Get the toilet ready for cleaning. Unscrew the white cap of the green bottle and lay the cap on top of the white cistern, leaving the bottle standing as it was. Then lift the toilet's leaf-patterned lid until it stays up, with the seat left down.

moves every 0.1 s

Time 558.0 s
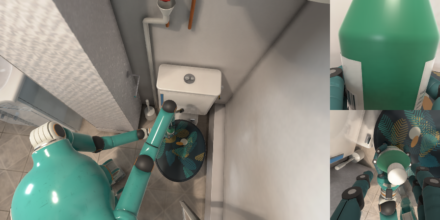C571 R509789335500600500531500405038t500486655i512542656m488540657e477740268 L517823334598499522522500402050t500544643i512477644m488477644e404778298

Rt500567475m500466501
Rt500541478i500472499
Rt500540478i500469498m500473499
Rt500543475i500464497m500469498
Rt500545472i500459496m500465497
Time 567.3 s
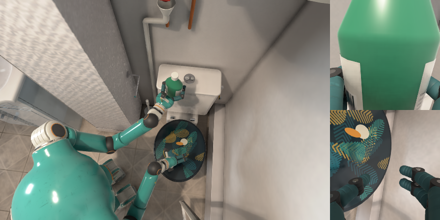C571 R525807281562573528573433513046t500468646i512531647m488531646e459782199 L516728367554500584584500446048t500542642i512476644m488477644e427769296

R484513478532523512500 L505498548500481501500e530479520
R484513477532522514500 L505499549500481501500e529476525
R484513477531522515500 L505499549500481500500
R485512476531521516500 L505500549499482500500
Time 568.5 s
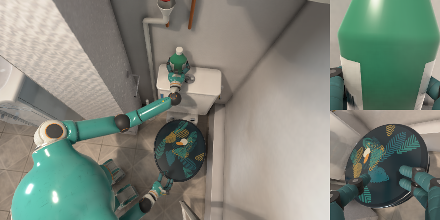C571 R505823254551560562526558423046t500468646i512531647m488531646e419769174 L519737408509499600600500491048t500542642i512476644m488477644e446746320

R489510483524521526500e490492492 L500504500
R490510483523520526500 L500502500498500500500
R493511486521518524500
R495515489517516520500
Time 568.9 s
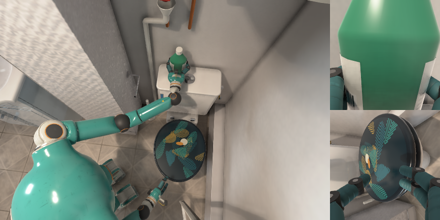C571 R501826248548558566484579442046t500468646i512531647m488531646e416766171 L519738409509500600600500491048t500542642i512476644m488477644e446746320

R498522495512511513500
R499527500506505507500
R502530504
R503529505
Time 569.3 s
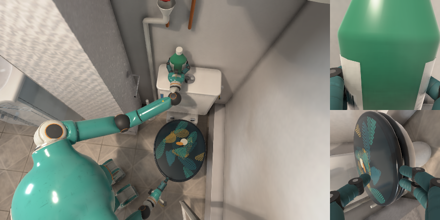C571 R501837248548557567467582453046t500468646i512531647m488531646e421768169 L519738409509500600600500491048t500542642i512476644m488477644e446746320

R502522504500500500500
R501514502
R500507501
R500502501
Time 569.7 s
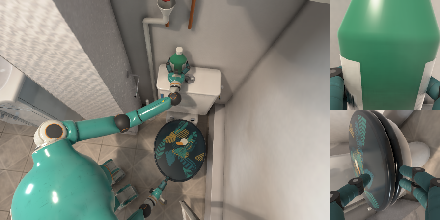C571 R502844249548557567467582454046t500468646i512531647m488531646e427771168 L519738409509500600600500491048t500542642i512476644m488477644e446746320

hold
hold
L500499500
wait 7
Lt500471495i500522494m500522494
L500500500t500486499i500511498m500511498
Lt500501500i500500501m500500501
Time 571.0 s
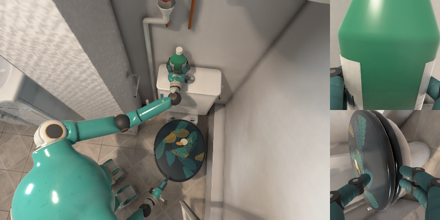C571 R502844249548557567467582453046t500468646i512531647m488531646e427771168 L519738409509500600600500491049t500543643i512476644m488476644e446746320

Lt500501500i500499500m500499500
Lt500501500i500498500m500498500
Lt500501500i500498499m500498499
Lt500506501i500486501m500486501
Lt500513502i500475501m500474501
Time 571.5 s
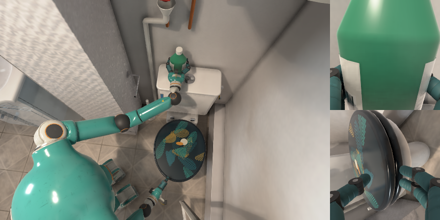C571 R502844249548557567467582453046t500468646i512531647m488531646e427771168 L519738409509500600600500491061t500548643i512470645m488470645e446746320

Lt500514502m500477501
Lt500506502i500488501m500488501
Lt500497501i500497500m500498500
Lt500492500
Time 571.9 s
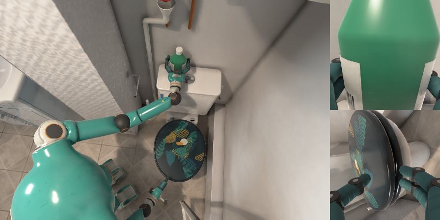C571 R502844249548557567467582453046t500468646i512531647m488531646e427771168 L519738409509501600600500491094t500560645i512449646m488449646e446746320

Lt500493500i500501500m500501500
hold
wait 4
L500501499
L500499499
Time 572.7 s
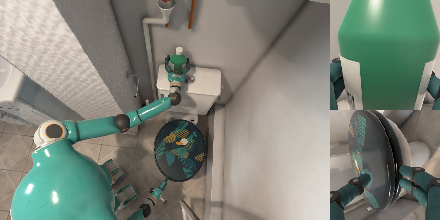C571 R502844249548557567467582453046t500468646i512531647m488531646e427771168 L519738409509501600600500491085t500552645i512450646m488450646e446746320

L500494499
L500486500
L500478500
L500473499500501500500
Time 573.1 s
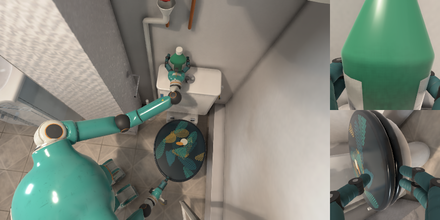C571 R502844249548557567467582453046t500468646i512531647m488531646e427771168 L519733409509501600600500491085t500552645i512450646m488450646e447745320

L500470499
L500470498497503501500
L499471495494507501500
L498472492491511502500
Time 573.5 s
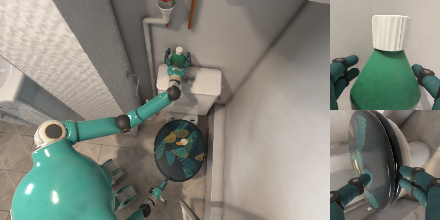C571 R502844249548557567467582453046t500468646i512531647m488531646e427771168 L519720407515505599599500485085t500552645i512450646m488450646e448744318

L497474491488513503500
L497475491486515504500
L497478491486515505500
L497482492486515506500
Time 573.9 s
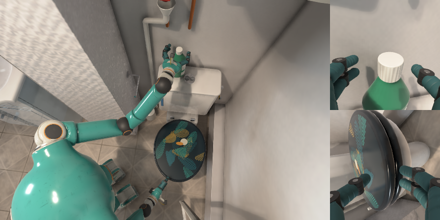C571 R502844249548557567467582453046t500468646i512531647m488531646e427771168 L518710403534525591594500465085t500552645i512450646m488450646e451741315

L497486493486514508500
L497489495486513509500
L498491495485513509500
L498492495485512509500
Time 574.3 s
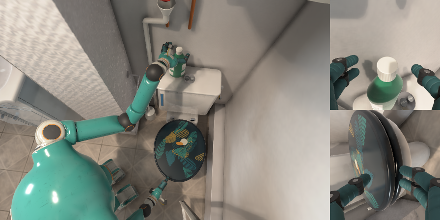C571 R502844249548557567467582453046t500468646i512531647m488531646e427771168 L518705400547547575584502446085t500552645i512450646m488450646e455732319

L498493496487511509500
L498495497489510507500
L499496498492507505500
L499497499496503503500
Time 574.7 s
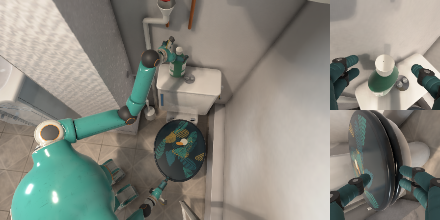C571 R502844249548557567467582453046t500468646i512531647m488531646e427771168 L517703398551563559576500434085t500552645i512450646m488450646e458722324

L500499499498501501500
hold
hold
Lt500501500i500501500m500501500
L500501501t500497500i500505500m500505500
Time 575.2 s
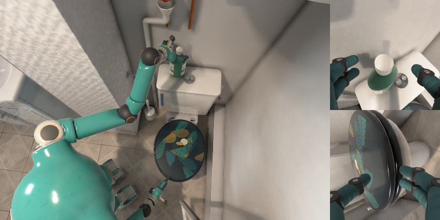C571 R502844249548557567467582453046t500468646i512531647m488531646e427771168 L517703398551564557575500434085t500552645i512450646m488450646e458721324

L500502502t500496500
L501504503t500495500i500505500m500505500
L501505504i500505500m500505500
L501504503t500497500i500505500m500505500
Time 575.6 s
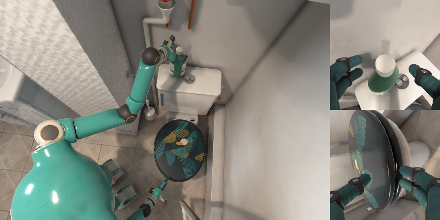C571 R502844249548557567467582453046t500468646i512531647m488531646e427771168 L517705399551565557575500434074t500547645i512456646m488456646e457721325

L500503502i500505500m500505500
Lt500497500i500505500m500505500
Lt500496500i500505500m500505500
Lt500495500i500505500m500505500
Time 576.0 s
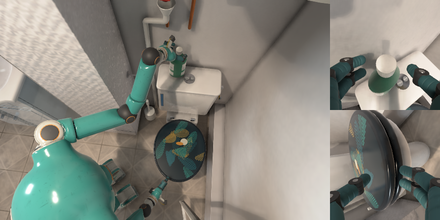C571 R502844249548557567467582453046t500468646i512531647m488531646e427771168 L517705400551564557575500434064t500544645i512462646m488462646e457722325

Lt500495500i500505500m500505500
Lt500495500i500505500m500505500
Lt500495500i500505500m500505500
Lt500495500i500505500m500505500
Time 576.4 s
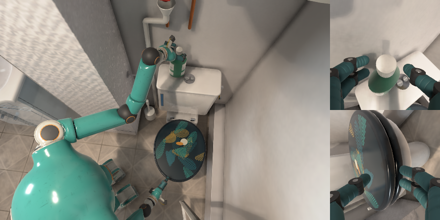C571 R502844249548557567467582453046t500468646i512531647m488531646e427771168 L517705400551564557575500434053t500538645i512468647m488468646e457722325

Lt500495500i500505500m500505500
Lt500495500i500505500m500505500
Lt500495500i500505500m500505500
Lt500495500i500505500m500505500
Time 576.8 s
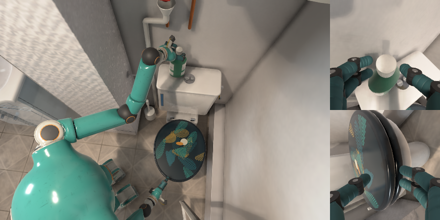C571 R502844249548557567467582453046t500468646i512531647m488531646e427771168 L517705400551564557575500434043t500532645i512473647m488473646e457722325

Lt500496500i500505500m500505500
Lt500495500i500505500m500505500
Lt500496500i500505500m500505500
Lt500496500i500505500m500505500
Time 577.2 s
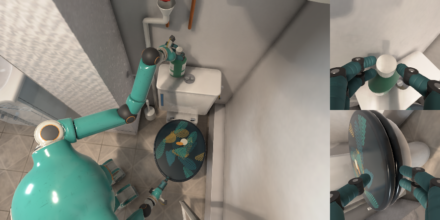C571 R502844249548557567467582453046t500468646i512531647m488531646e427771168 L517705400551564557575500434031t500527645i512478647m488478646e457722325

Lt500496500i500505500m500505500
Lt500501500i500499500m500505500
L500500500500499500500t500501500i500499500m500505500
L501500500500496500500t500496499i500504499m500502499
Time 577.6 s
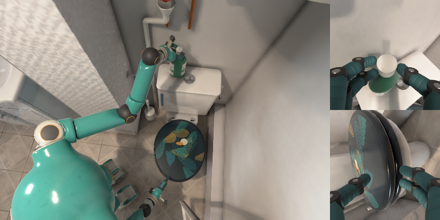C571 R502844249548557567467582453046t500468646i512531647m488531646e427771168 L517705400550564558576500435029t500527646i512479647m488483647e457722325

L502500499500491500500t500491498i500507498m500503498
L502499499501487500500t500494499i500505499
L502498499501485500500t500494499i500505499m500504499
L501494499500488500500t500493498i500506498m500505498
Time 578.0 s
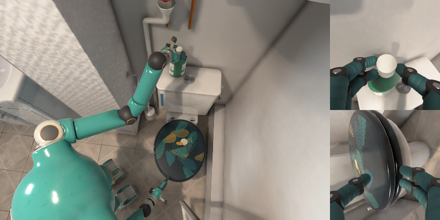C571 R502844249548557567467582453046t500468646i512531647m488531646e427771168 L518705399538564566587500450027t500525645i512480647m488482646e459720323

L501490500500493500500i500507498m500506498
L500490501500497500500t500492498
L500491500
L500495500
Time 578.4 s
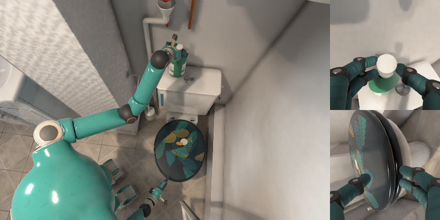C571 R502844249548557567467582453046t500468646i512531647m488531646e427771168 L518701399535564568589500454026t500525645i512481647m488483646e460717323

hold
hold
L498498497
L495496493
L490495485500501500500
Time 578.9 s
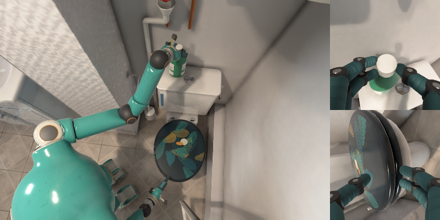C571 R502844249548557567467582453046t500468646i512531647m488531646e427771168 L517700398536564568589500454026t500525645i512481647m488483646e460717322

L484498477500502500500
L479505471500503500500
L478514470499504501500t500491498i500508498
L483527475498503501500t500490497i500509497m500507498
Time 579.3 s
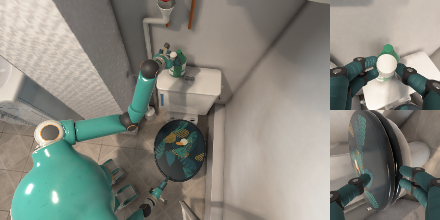C571 R502844249548557567467582453046t500468646i512531647m488531646e427771168 L509702387539564566586500450026t500525646i512481647m488483646e459725315

L489539484498502501500t500489496
L495550492498501502500e485536487
L498556498498500502500t500493498i500507498m500505499
L500558501497500502500
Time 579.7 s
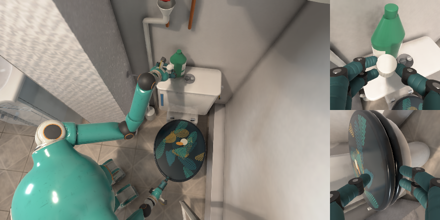C571 R502844249548557567467582453046t500468646i512531647m488531646e427771168 L506721382539567564585500448025t500524645i512481647m488483646e454740309

L500557500497500502500
L500554500498500502500
L500550500498500501500
L500541500
